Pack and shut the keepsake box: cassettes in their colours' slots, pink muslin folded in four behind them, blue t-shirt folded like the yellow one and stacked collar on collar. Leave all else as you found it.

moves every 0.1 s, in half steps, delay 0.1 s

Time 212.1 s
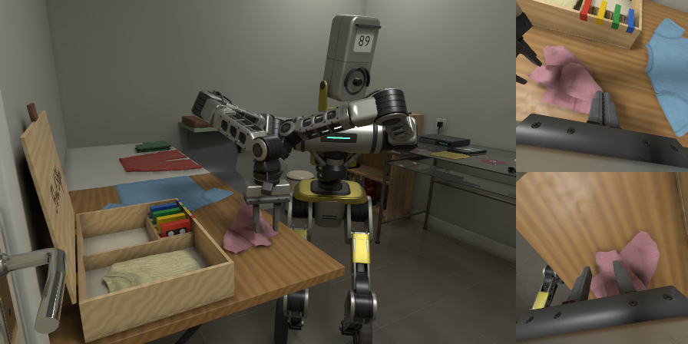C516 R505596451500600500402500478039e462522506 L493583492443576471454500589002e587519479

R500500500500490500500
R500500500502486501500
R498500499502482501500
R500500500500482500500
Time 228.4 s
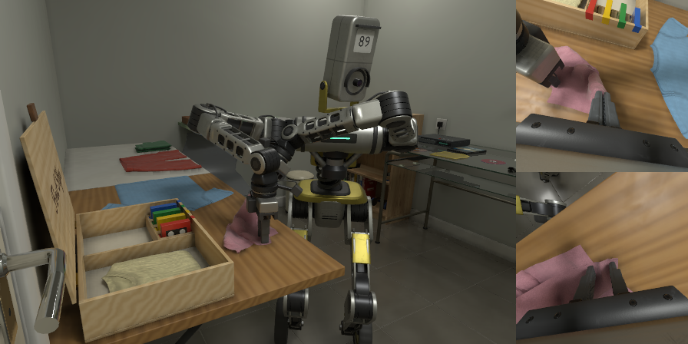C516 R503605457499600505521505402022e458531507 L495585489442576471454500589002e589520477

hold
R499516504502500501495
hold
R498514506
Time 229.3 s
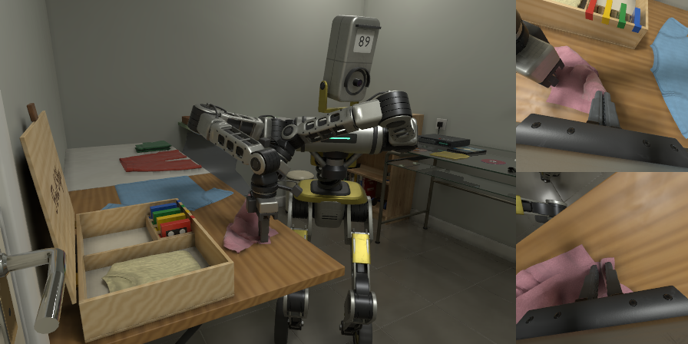C516 R503605457499600505521505402014e458531507 L495585489442576471454500589002e589520477

R499514502502500501495
hold
hold
hold
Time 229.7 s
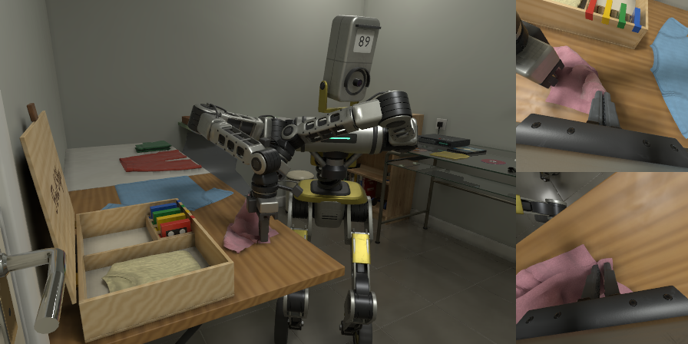C516 R503605457498600506521506402009e459531506 L495585489442576471454500589002e589520477

R499514502501500498495
hold
hold
hold
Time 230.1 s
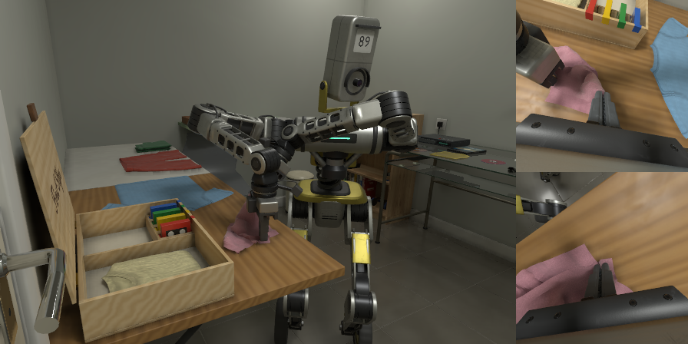C516 R503605457499600505521506402002e458531506 L495585489442576471454500589002e589520477

hold
hold
hold
hold
hold
hold
R499512502
hold
R499514502
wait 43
R500506500 L501498498
R498498499500502500500 L501494496
R499486497 L503490497501500498500
R499474497500504500500 L503488497
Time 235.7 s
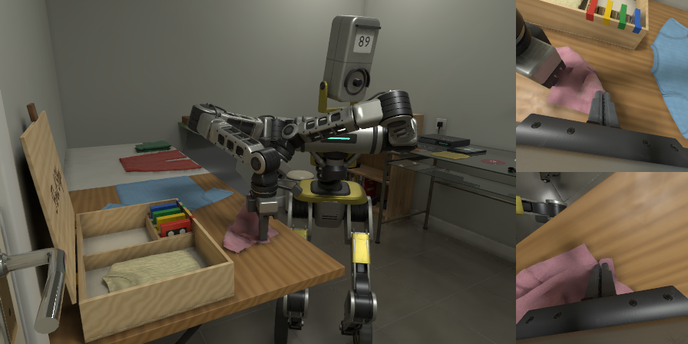C516 R503603457499600505519506402002e458531507 L495584488443577471454500589002e590520477

R499466496 L503484497
R499462496498504499500 L506482496501500498500
R497460495498504499500 L508480496
R496458492498506499500 L508478494501500498500
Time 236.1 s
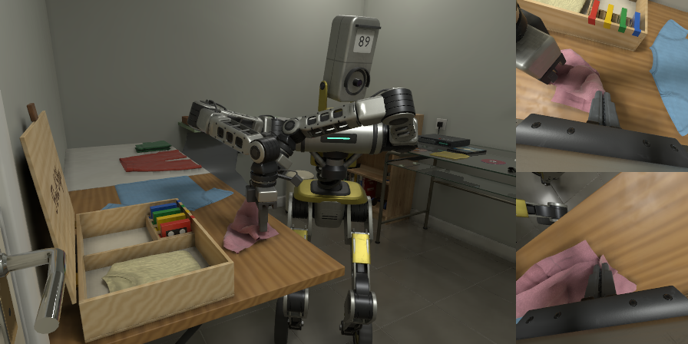C516 R503596456499600505517505402002e458528508 L496580487444578471454500589002e592518477

R494458492498514499500 L509476492501500498500
R492460491498520499500 L509474490501500498500
R490462491500522500500 L511474491501500496500
R487464487499522502500 L512476489
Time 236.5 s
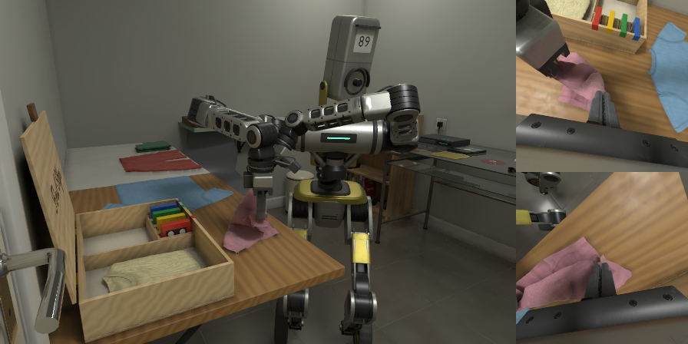C516 R501586454500600504503504400002e458525510 L499574485445579472454500589002e595515476

R485466487497522501500e504480506 L512478489501500498500
R483468486498524499500 L512476489501500498500
R482470486500524500500 L514476490501500498500
R482470486499522502500 L515478486501500496500
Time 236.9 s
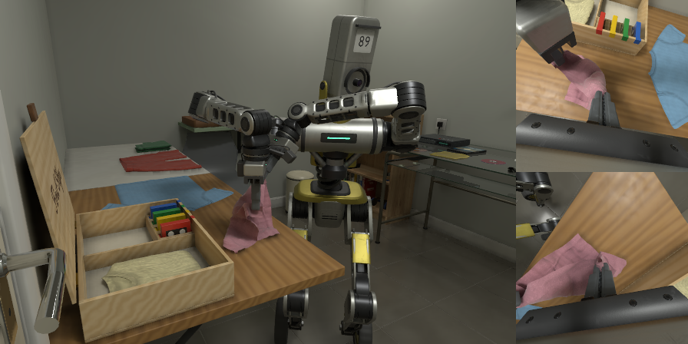C516 R497578450500600503483503401002e459522511 L502568483447580472454501589002e599514476

R482470486497522501500 L515478486
R480472485498522499500 L514478488503500499500
R479474487500522500500 L517480487
R483472488499522502500 L518480485501498496500
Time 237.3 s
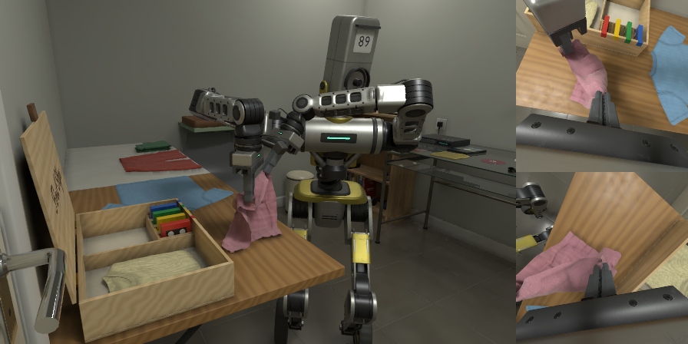C516 R492572447500600502467502406002e460520511 L506564479448581473454500589002e603513475

R484472491497522501500 L517478487
R485472493497522501500 L515478486501500498500
R486472491500524500500 L516478484501500498500
R488470492500524500500 L516478484501500498500
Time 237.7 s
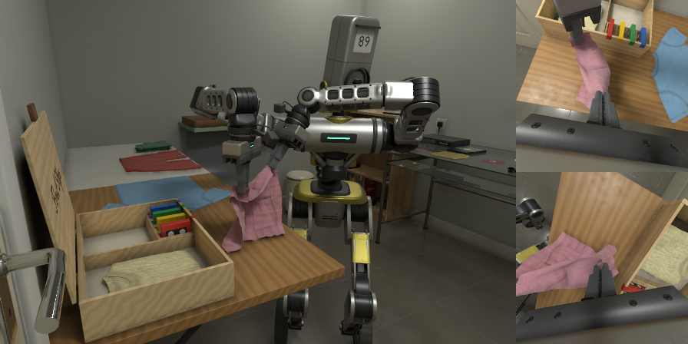C516 R489566446500600501452501412002e461518511 L509559477450582473454500589002e607511474

R487472494500522500500 L516480484501500498500
R487472494500522500500 L516480484501500496500
R489472494500522500500 L514478483
R489472494499522502500 L514478483
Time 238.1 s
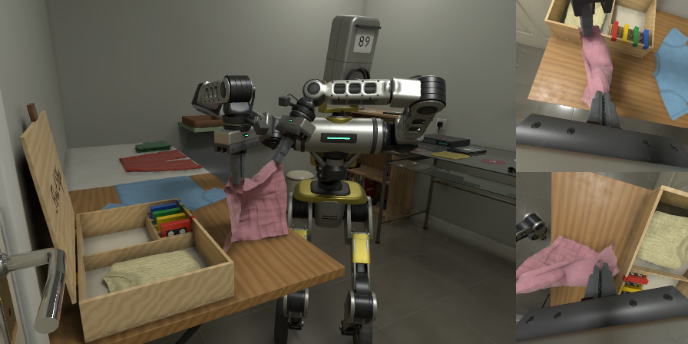C516 R487560444501600501438501422002e462515511 L512554473451583474454501589002e610511474

R489472494499522502500 L514480483501500498500
R489472494500522500500 L514480483
R489472496500524500500e511484499 L514480483
R491474495500522500500e513482500 L514480483503500499500
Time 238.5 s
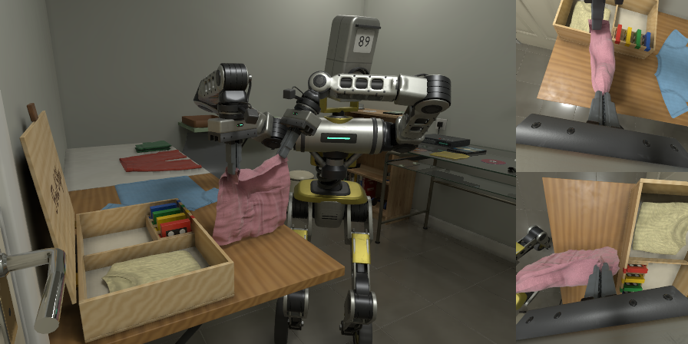C516 R484553443500600501425500434002e464513511 L515550469452584474454501589002e613510474

R493476496500520500500 L514480483
R491478495500520500500 L512482483
R492480498500518500500 L511486487
R496482499500514500500 L508488488501500498500
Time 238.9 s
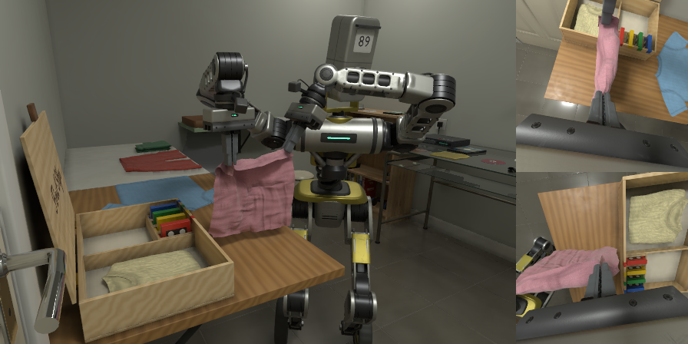C516 R483548442500600500416501446002e466510510 L518546466452584475454500589002e615510473

R496486499500512500500 L508488490
R497488497500512500500 L507490492
R497490497500508500500 L504492493
R498494499499506502500 L504496495
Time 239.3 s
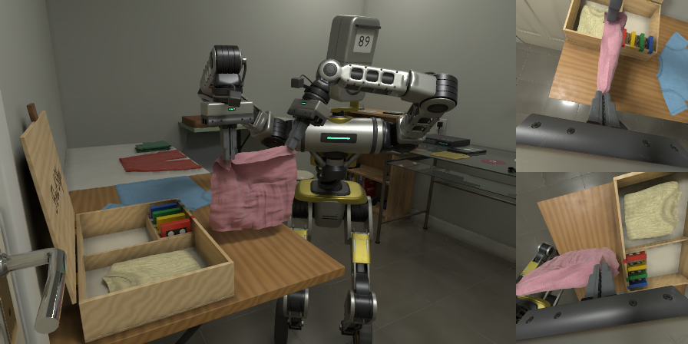C516 R482546442501600501412501453002e467509510 L519544464453585476454500589002e616510473

R498496499
L500500500
R500500500
L500500500
